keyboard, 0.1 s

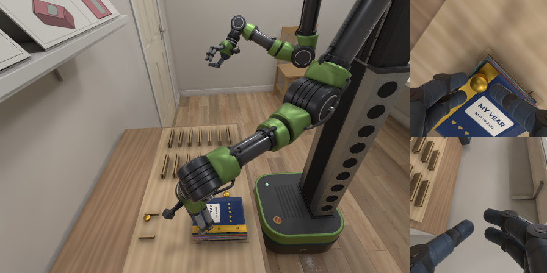R 2 325 992, -70 21 -68, -15 -98 -15, 11, tips 0 -14 145, 12 14 147, -12 14 147. L -59 561 314, 9 99 -10, -61 13 78, 24, tips 0 21 145, 12 -20 147, -12 -20 146. Base. Camera 1452, -4 62 79, 100 7 0

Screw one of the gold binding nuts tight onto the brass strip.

L> d1 f1 s1 q13 x1
